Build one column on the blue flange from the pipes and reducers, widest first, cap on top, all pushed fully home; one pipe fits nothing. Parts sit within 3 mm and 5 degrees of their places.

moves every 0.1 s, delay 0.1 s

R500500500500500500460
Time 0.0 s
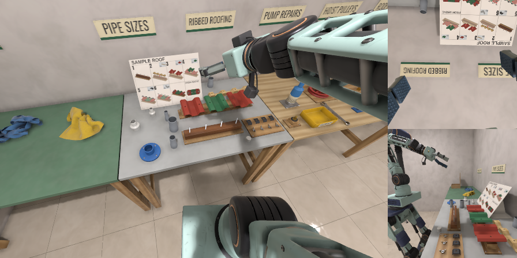C551 R523558373477549584411524461138e533503228

R499502500500499499460
R498504500501497497460
R495509501503493493460
R491514501504489490460
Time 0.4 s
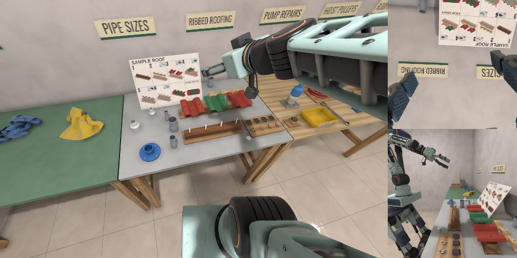C551 R522560373476549584413527459111e534503229

R488519501505485487472
R487522502506482483500
R486524502506481482500
R485524501506480482500
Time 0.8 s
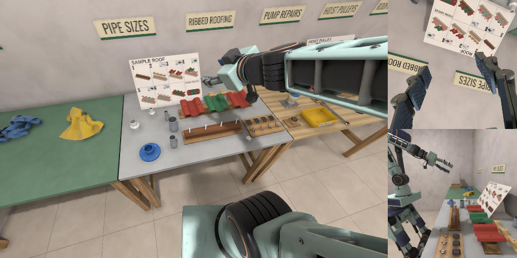C551 R517568373467549581433548443076e545502234

R486524501507480482500
R486524501507480481500
R485525502506481481500
R485524502507481482500
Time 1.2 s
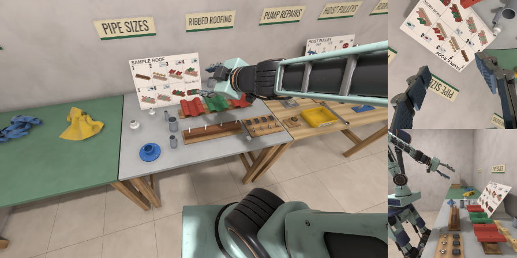C551 R511579374458552574468568434076e553501244

R485525501507480482500
R486525501507480481500
R485524502506480481500
R486524501506481482500
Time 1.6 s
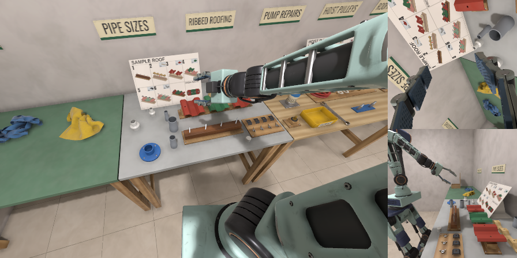C551 R504590375452558566508578438076e547498256

R486525501507481482500
R486525501507480482500
R486525502506481482500
R486524502506481482500
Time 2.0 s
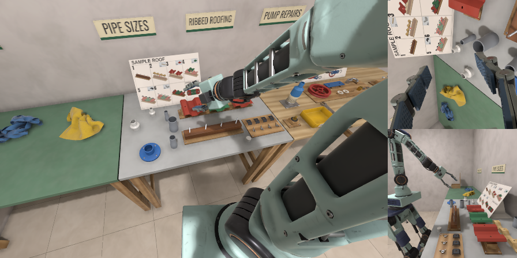C551 R499599375451564559542577451076e536497267

R486524501507480481500
R486524501507481482500
R486525501507481482500
R487525501506481482500
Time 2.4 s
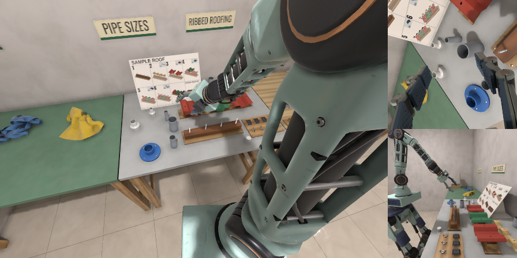C551 R492611376454573550576562479076e525498277

R487524502506481481500
R486524502507481481500
R485525501507480482500
R487525502507481482500
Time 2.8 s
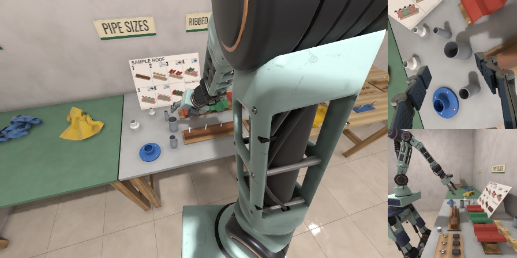C551 R486622377462581545592538509076e515501284

R488524502506482482500
R486524502506481483500e473512510
R487524503506483485500
R490521504505487488500
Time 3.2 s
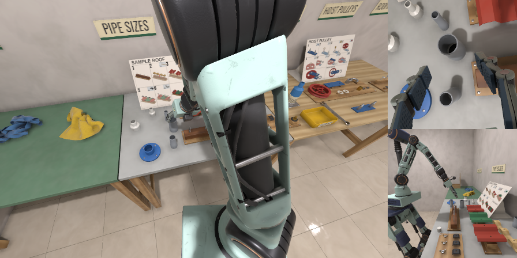C551 R480633378471585543592512538076e504506289

R493517504503492492500
R495512503502496495500
R497506502501498498500
hold
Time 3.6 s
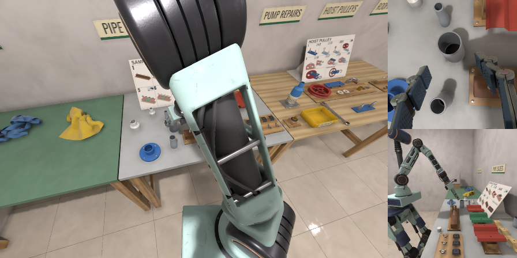C551 R477640379476587544588500548076e497510293

hold
R500501501
R499503503
R498506506
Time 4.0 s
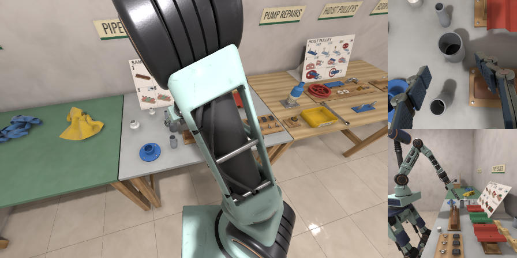C551 R477640380476586544587500548076e496511293

R495513511
R493518515
R492523517
R492524516500500500490
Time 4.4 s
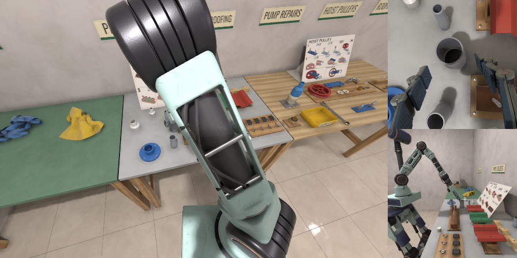C551 R475646385476587544588500548076e492515298

R493523514
R494520511
R496513507
R498507504
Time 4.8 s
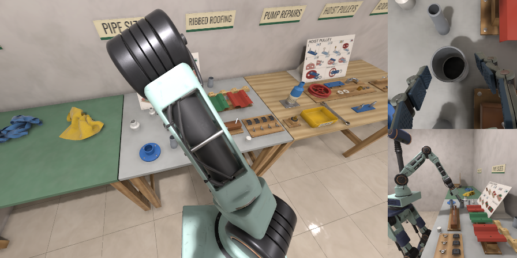C551 R472655390476587543587500548076e485524306

hold
hold
hold
R500500500500500500460
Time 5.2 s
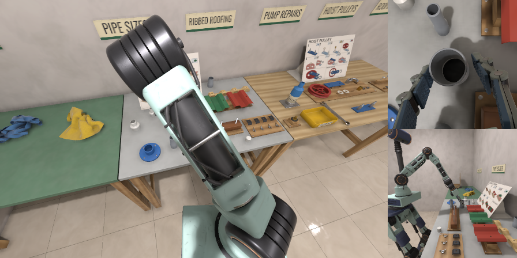C551 R472657391476587544588500548066e484526307

R500500500500500500460
R500500500500500500460
R500500500500500500460
R500500500500500500490
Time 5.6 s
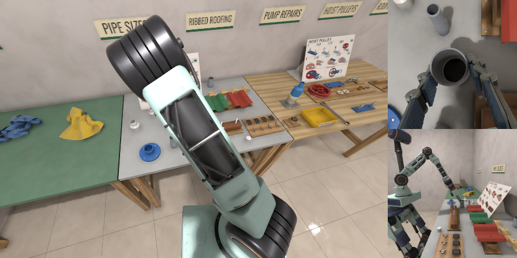C551 R472657391476587544588500548047e484526307

R500500500500500500490
R500500500500500500490
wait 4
R500494500
R500486500
R501474500
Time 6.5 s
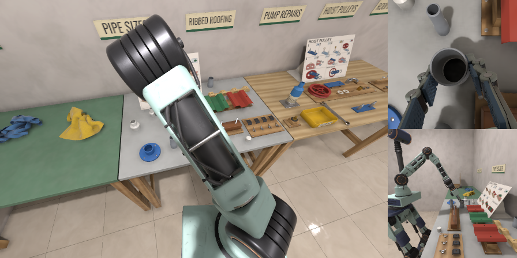C551 R472656391476587544587500548047e485526307

R500465499
R498458496
R495459491500499500500e507480471
R487466482500496500500
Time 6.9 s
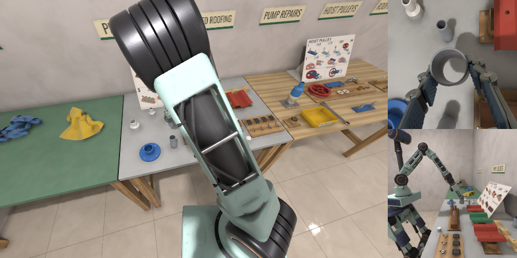C551 R471642390476587544587500548047e491516300

R479476471499494500500
R472487460500492500500
R467496453500491500500
R464500450500490500500
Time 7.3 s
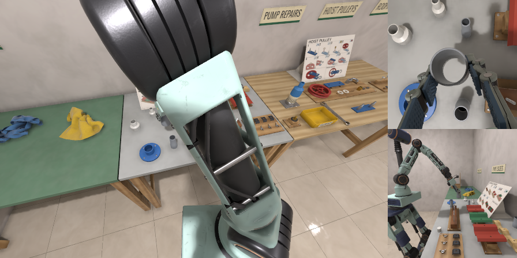C551 R463631379472587542583500556046e495509287

R465502451499490500500e503494479
R469507457499491500500e500497486
R476512466500493500500e500500497
R484517479500495500500e500502508
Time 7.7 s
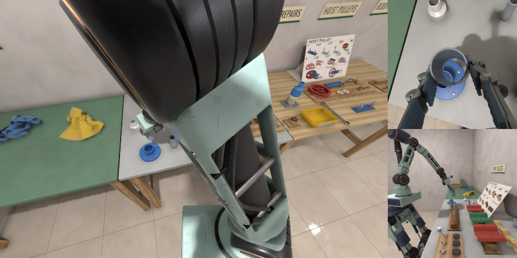C551 R448632358467587537575500566046e496506278

R492518489e498504514
R497516495e496505512
R500511499e494504507
R500506500e496503503
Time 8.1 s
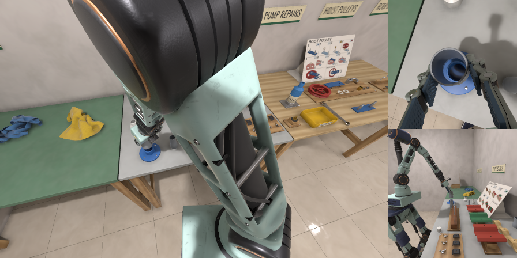C551 R444639352465587536572500569046e496507282

hold
hold
hold
R500501500
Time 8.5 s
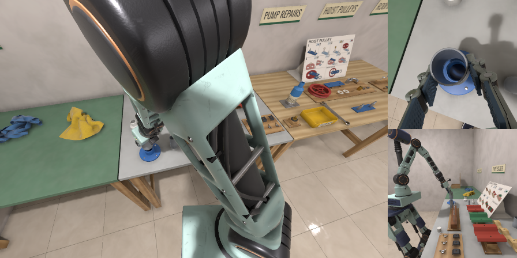C551 R444641352465587536572500570046e495508283

R500503500
R500505500
R500506500
R500506500
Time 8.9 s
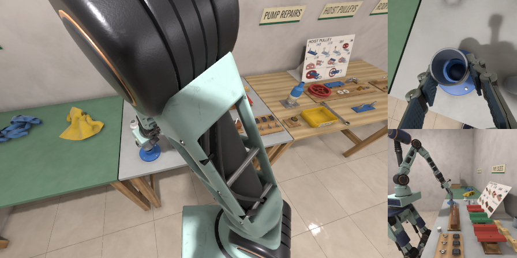C551 R444642352465587536572500570046e493509283

R500506499
R499505499
R500505500
R500505500
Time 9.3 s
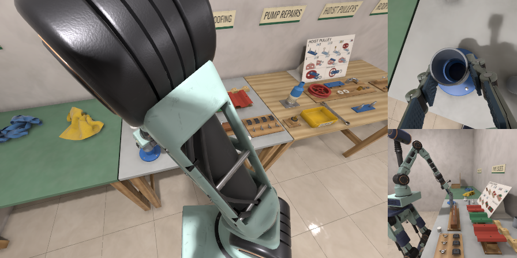C551 R443645352465587536572500570046e489511282

R500506500
R500506500
R500505500
R500505500
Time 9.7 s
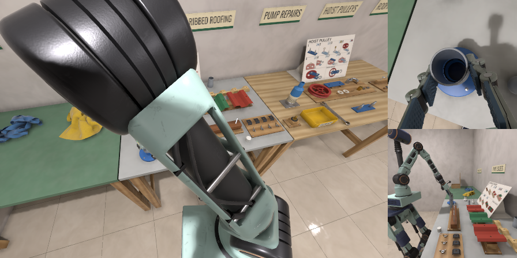C551 R443647352465587536572500570046e486513281

R500506500
R500506500
R500507500
R500508500
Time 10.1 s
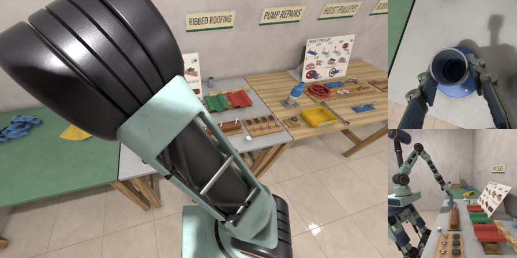C551 R443649352465586536572500570046e483514281

R500509500
R500508500
R500509500
R500511500
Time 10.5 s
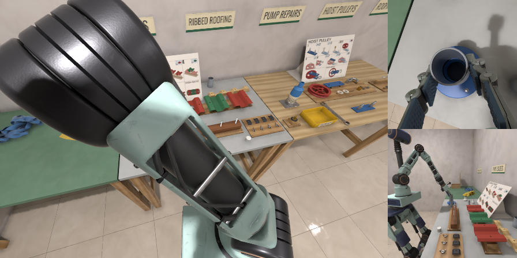C551 R443651352465586536572500570046e480516281

R500512500
R500513500
R500511500
R500512500
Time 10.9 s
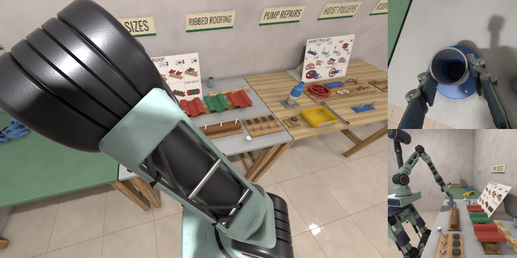C551 R443652352464586537572500570046e478518281

R499501501500500500500
R500501501499500499500
hold
hold
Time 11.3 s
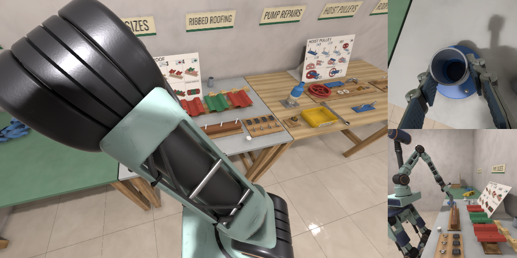C551 R443652352465586536571500570046e479517281

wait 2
R500501500
R500499500
R500497500
hold
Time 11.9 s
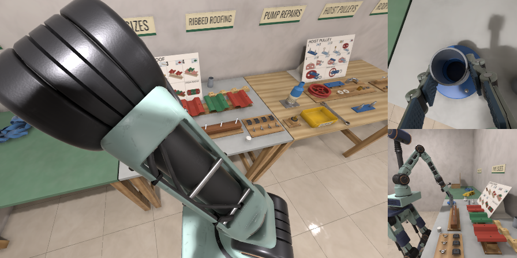C551 R443652352465586536571500570046e479517281

hold
R500497500500500500500
hold
hold
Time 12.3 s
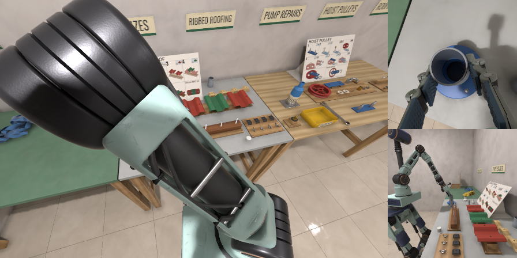C551 R443652352465587536571500570046e480517281

R500500500500500500500
hold
hold
hold
hold
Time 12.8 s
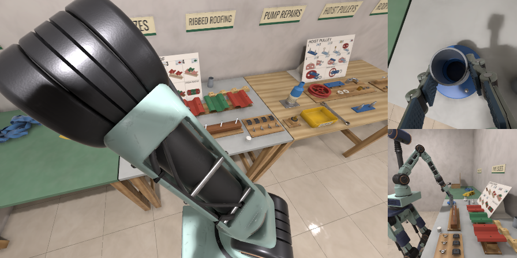C551 R443652352465587535571500570046e479517281

hold
hold
hold
R500500500500500500530
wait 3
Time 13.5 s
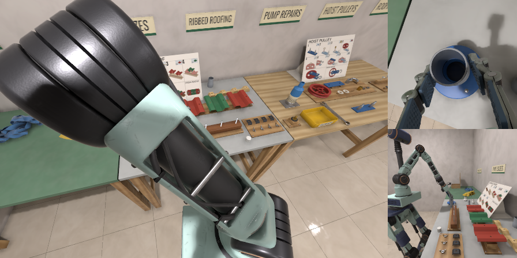C551 R443652352465587535572500570060e479517281

hold
hold
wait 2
R502494498
R505487495
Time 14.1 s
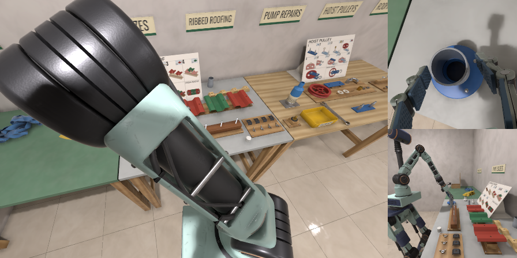C551 R443652352465587535571500570077e479517281

R509478491
R511473489
R509473492
R507475496
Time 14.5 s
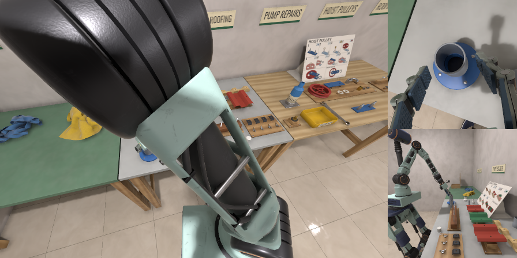C551 R446645349465587536571500570077e491509279

R500477505500500500482
R490483518501500501500
R479491530
R472500541
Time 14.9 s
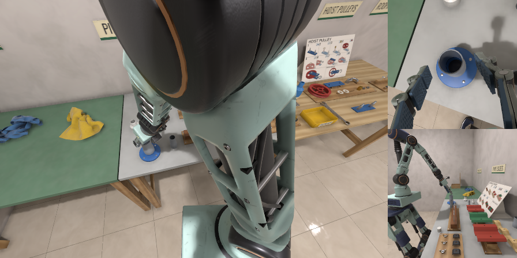C551 R446633351464586536572500570070e501504279

R466504549501501500500
R464508552
R465512549502500502500e464533525
R468517545e470534527
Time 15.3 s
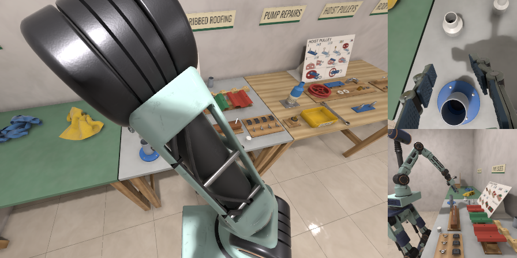C551 R433635371465586537572500570059e484515285

R472520539
R477522530
R485521520501501502500
R492516510
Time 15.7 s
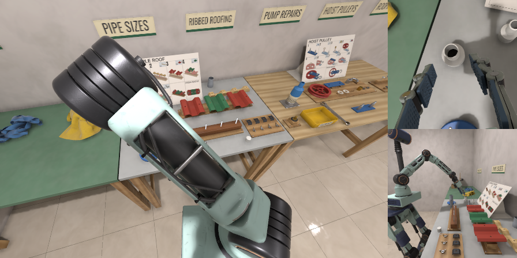C551 R421643387464586537572500570059e472530296

R497509504
R499503501
hold
hold
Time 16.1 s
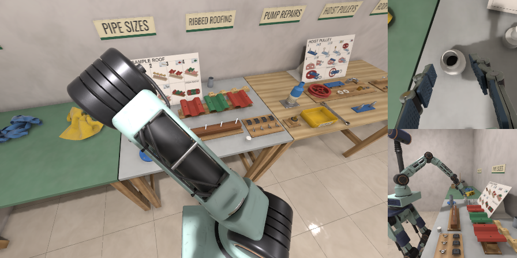C551 R419648390463585538572500569059e471534300

hold
R497505501
R495511504500500500490
R492518507
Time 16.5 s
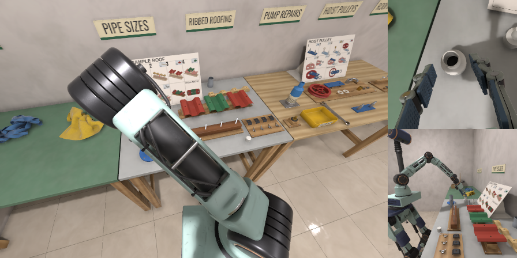C551 R418649390463585538572500569059e470534300

R491521508501500499500
R492517506
R495510504
hold
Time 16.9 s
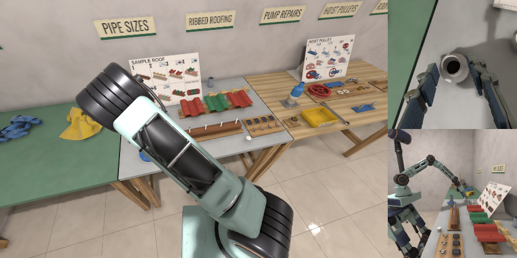C551 R415656393464585539572499569049e467541303

R499501501
hold
R500500500500500500460
R500500500500500500460
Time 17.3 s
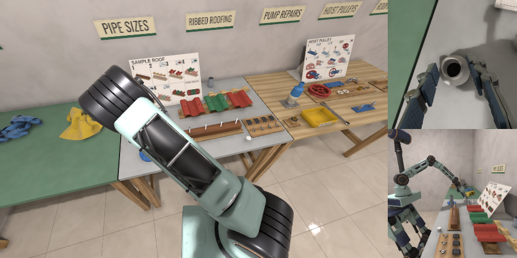C551 R414658394464585539572499569049e467542304

R500500500500500500460
R500500500500500500460
hold
hold
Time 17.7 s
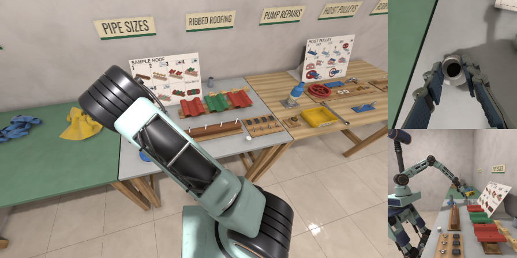C551 R414658394464585539572499569031e467542304

hold
hold
R500494500
R500487500
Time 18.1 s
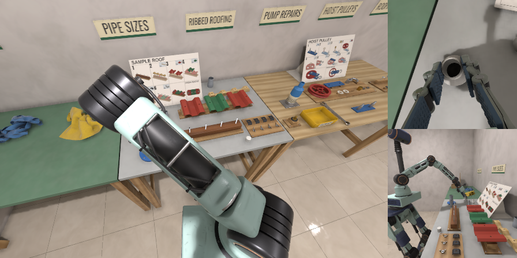C551 R414657394464585539572499569031e467542304

R500475499e500490488
R501466499e501486484
R502458497e504481482
R505455494e508477480
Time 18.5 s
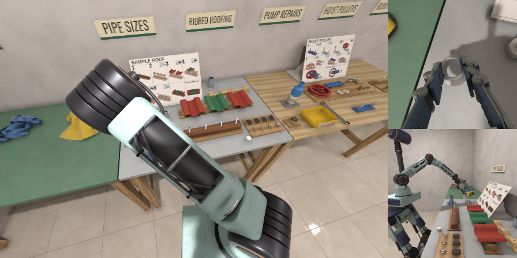C551 R415645393464585539572499569031e468537299

R512459484499500500500e513472477
R518465474e519467474
R525474464500499500500e525464472
R531481456e531463470
